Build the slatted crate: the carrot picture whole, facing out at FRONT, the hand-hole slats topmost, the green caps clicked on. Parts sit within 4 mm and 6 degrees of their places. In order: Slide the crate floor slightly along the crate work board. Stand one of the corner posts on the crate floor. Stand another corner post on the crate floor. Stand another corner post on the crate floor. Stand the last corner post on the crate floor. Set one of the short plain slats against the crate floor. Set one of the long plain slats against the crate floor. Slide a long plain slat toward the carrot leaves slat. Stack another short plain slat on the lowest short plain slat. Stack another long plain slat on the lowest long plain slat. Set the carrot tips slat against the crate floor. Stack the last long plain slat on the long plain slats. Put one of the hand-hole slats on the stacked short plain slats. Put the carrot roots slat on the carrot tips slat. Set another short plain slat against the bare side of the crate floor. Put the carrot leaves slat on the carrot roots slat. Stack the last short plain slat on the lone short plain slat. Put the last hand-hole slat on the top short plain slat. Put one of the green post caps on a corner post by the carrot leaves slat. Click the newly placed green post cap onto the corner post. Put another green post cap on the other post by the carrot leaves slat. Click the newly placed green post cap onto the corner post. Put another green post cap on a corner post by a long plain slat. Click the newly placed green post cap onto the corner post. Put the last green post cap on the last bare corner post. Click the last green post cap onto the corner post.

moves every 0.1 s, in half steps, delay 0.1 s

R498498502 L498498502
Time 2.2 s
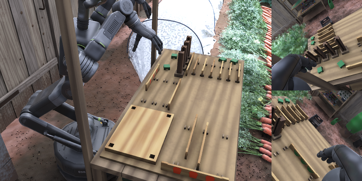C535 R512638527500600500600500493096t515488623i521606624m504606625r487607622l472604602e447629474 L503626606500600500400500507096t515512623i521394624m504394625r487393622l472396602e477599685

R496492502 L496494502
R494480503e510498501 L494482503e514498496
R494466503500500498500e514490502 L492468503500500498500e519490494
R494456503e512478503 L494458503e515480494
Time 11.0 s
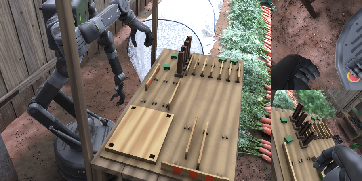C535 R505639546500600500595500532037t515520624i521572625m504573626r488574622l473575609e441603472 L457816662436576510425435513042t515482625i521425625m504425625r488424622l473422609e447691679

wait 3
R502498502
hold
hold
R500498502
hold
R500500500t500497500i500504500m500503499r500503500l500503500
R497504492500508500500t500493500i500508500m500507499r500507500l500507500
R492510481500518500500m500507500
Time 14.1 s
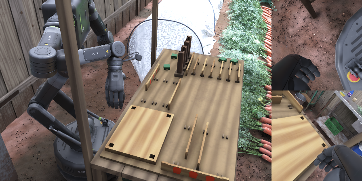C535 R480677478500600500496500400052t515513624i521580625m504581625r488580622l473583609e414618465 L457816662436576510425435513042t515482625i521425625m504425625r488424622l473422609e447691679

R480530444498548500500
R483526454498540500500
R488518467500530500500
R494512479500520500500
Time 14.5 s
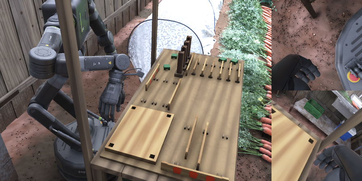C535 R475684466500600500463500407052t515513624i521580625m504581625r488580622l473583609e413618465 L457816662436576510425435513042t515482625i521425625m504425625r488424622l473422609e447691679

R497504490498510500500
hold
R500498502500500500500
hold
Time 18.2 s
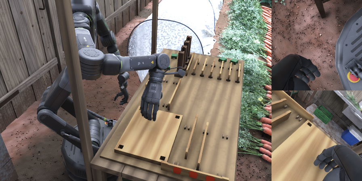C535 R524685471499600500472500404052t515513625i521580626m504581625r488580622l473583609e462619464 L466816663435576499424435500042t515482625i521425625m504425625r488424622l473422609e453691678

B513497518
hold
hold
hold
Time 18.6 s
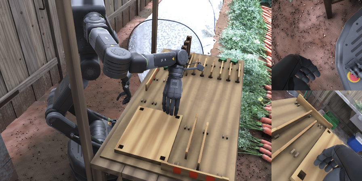C535 R540684477499600500478499402052t515513625i521580626m504581625r488580622l473583609e478619465 L469816665435576495424435495042t515482625i521425625m504425625r488424622l473422609e455691679

hold
hold
hold
hold
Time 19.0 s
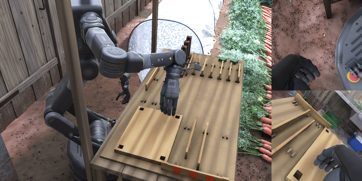C535 R539684477500600500478500402052t515513625i521580626m504581625r488580622l473583609e478619465 L468816665435576495424435495042t515482625i521425625m504425625r488424622l473422609e454691679

hold
hold
R501484508500498500500
R504470516500496500500t500503500i500497500m500497500r500497500l500497500
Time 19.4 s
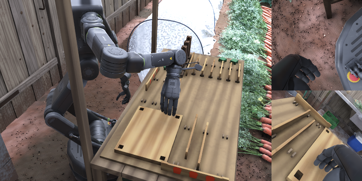C535 R539684477500600500478500402052t515513625i521580626m504581625r488580622l473583609e478619465 L468816665435576495424435495042t515482625i521425625m504425625r488424622l473422609e455691679

R508468535500490500500t500505500i500495500m500495500r500495500l500495500
R515470559500482500500i500495500m500495500r500495500l500495500
R521472582500474500500t500505500i500495500m500495500r500496500l500495500
R525470600500470500500t500505499i500497499m500499499l500497500
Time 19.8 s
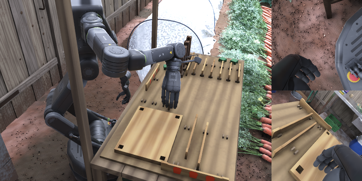C535 R541678484500600500486500401044t515517625i521576626m504576625r488576622l473579609e481618466 L468816665435576495424435495042t515482625i521425625m504425625r488424622l473422609e455691679

R528470610500466500500t501518496i500490498m500495499
R531470613500464500500t500502500i500498500m500499500r500499500e567488539
R529470614500464500500t500510498i500494499m500496500e570480547
R529468615500464500500t499492502i500505501m500501501e570462554
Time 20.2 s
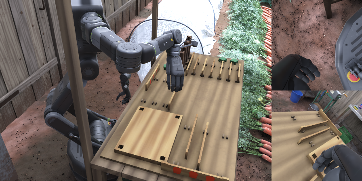C535 R547672507500600500511500401026t516529623i521568624m504572625r488574622l473576609e494617473 L468816665435576495424435495042t515482625i521425625m504425625r488424622l473422609e454691679

R529470614500466500500e565442563
R529468614500466500500e563424573
R527468612500464502500m500501500e553426575
R527468614500464500500e546446573
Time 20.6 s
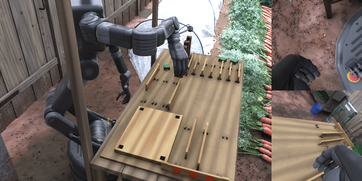C535 R554666532500600499537499407036t515522625i521573625m504573626r488574622l473576609e509606487 L468816665435576495424435495042t515482625i521425625m504425625r488424622l473422609e455691679

R529470614502464500500e542466574
R529470612502464500500
R529468612502464500500
R529468614500464500500
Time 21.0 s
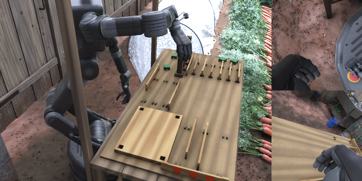C535 R560659556500600499561500421037t515521625i521573625m504573625r488574622l473576609e519597504 L468816665435576495424435495042t515482625i521425625m504425625r488424622l473422609e455691679

R527468614500464500500e525482580
R527470614502464500500e519480580
R526470610502466500500
R526470606502466498500
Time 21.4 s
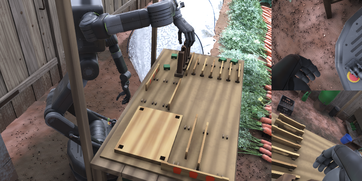C535 R567653581499600499580500440037t515521625i521573625m504573625r488574622l473576609e525593521 L468816665435576495424435495042t515482625i521425625m504425625r488424622l473422609e455691679

R522478592502470498500
R519490576502474498500
R514514553500482500500
R510536531500490500500
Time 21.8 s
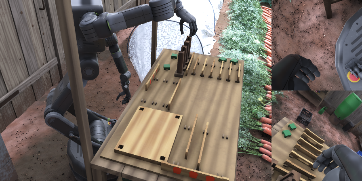C535 R572648602500600499592500460037t515521625i521573625m504573625r488574622l473576609e527593536 L468816665435576495424435496042t515482625i521425625m504425625r488424622l473422609e455691679

R504540514502494498500
R500532502
R500516496
hold
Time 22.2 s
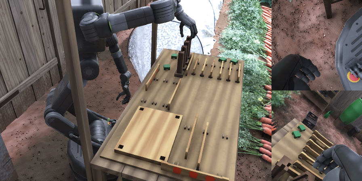C535 R573656607500600500594500465037t515521625i521573625m504573625r488574622l473576609e529597540 L468816665435576495424435496042t515482625i521425625m504425625r488424622l473422609e455691679

hold
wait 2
R498498498
R496496496
hold
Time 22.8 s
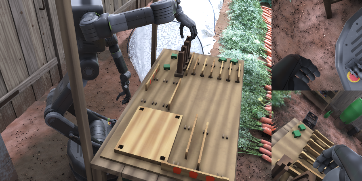C535 R573657607500600500594500465037t515521625i521573625m504573625r488574622l473576609e529598539 L468816665435576495424435495042t515482625i521425625m504425625r488424622l473422609e455691679

hold
hold
R502510496
R502524496500502502500
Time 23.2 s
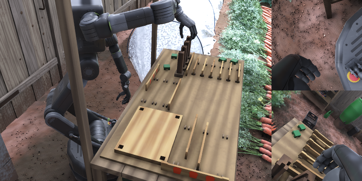C535 R573657607500600500594500465037t515521625i521573625m504573625r488574622l473576609e529598539 L468816665435576495424435495042t515482625i521425625m504425625r488424622l473422609e455691679

R502538496
R500542498500500500500t500502500r500498500l500498500
R500538498i500498500m500498500
R498526498t500501500
